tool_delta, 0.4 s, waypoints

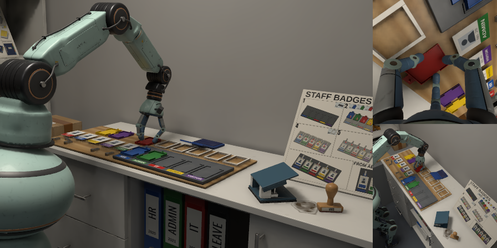R -147 446 1644, -18 96 -23, -98 -15 13, 47, tips 0 -34 147, 22 13 144, -28 21 147. Base. Camera 477, 0 23 97, 100 -2 0

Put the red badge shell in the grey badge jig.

R500500499500500500483t500509497i497498499m509491496 B500500500
